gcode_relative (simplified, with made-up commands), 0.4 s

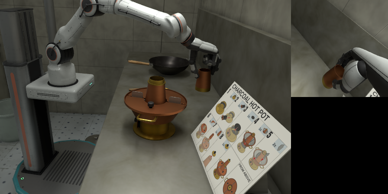R 844 -87 241, 20 9 -98, 86 46 22, 54, tips 21 28 177, 34 104 178, 9 104 178, -14 60 80, -31 59 72. Base. Camera 722 -1215 593, -13 90 -41, 99 16 4

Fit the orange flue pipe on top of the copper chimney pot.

G91 G1 X-57.3 Y-53.1 Z51.3 A-0.1 B0.2 C-1.5 S39.6
